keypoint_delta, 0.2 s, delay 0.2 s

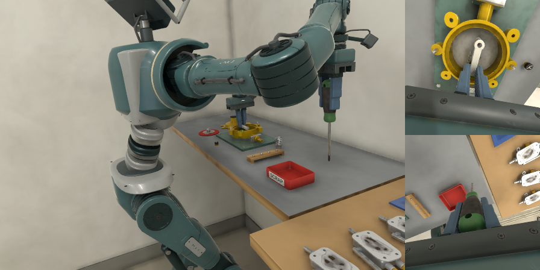R 286 151 652, -1 100 -2, 15 -2 -99, 32. L 135 317 1159, 0 100 -1, -94 0 -35, 10. Base. Camera 380, -3 29 96, 99 11 0

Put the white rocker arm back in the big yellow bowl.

R500500500505499468495500532 L500506500509501503491501496
